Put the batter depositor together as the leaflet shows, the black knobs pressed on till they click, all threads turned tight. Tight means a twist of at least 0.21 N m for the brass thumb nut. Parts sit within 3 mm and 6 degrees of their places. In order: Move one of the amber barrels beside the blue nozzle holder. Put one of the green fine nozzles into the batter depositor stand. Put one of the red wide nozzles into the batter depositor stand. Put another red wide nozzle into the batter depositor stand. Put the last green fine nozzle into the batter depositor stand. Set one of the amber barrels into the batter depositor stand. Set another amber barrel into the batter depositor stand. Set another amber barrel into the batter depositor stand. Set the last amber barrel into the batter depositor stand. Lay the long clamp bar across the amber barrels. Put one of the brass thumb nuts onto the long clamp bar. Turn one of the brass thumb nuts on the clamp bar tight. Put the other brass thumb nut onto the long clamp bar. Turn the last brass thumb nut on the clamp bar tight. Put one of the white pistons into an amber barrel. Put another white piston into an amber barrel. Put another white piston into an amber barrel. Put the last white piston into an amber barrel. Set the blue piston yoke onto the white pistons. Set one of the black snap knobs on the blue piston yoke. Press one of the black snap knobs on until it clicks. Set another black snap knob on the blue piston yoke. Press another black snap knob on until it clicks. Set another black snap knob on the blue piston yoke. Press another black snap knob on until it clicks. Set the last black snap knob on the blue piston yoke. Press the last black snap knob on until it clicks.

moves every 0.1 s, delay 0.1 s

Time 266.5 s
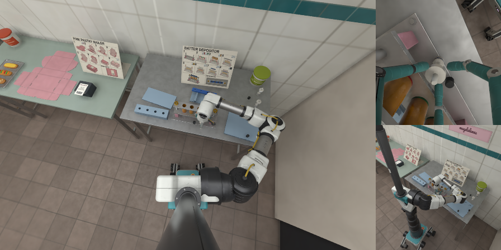C569 R524754353503599515405507469034t500476700i518511700m479514700e606679315 E500569

Rt500512495i487493494m517487492
Rt500512497i488493496m513489495
Rt500509498i494496498m509490497
Rt500511497i492495497m512489496
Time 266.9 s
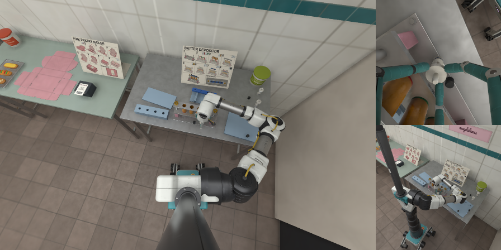C569 R524754353503599515405507469030t500476699i515509698m481513699e606679315 E500569

hold
Rm512488495
hold
hold
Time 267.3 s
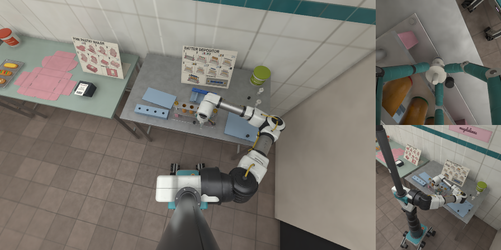C569 R524754353503599515405507469030t500476698i515509697m480513699e606679315 E500569

R499493499
R499486499
R499472499
R499460499m511487495
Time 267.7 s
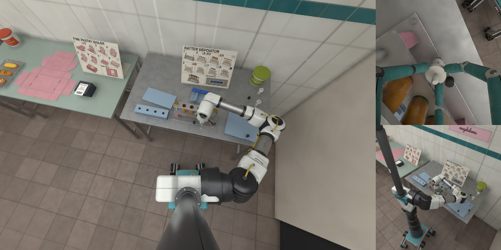C569 R524753353503599515405507469030t500476699i515509697m480512699e606679315 E500569

R498447499
R498439499
R497434500499500500500
R495433502497500500500
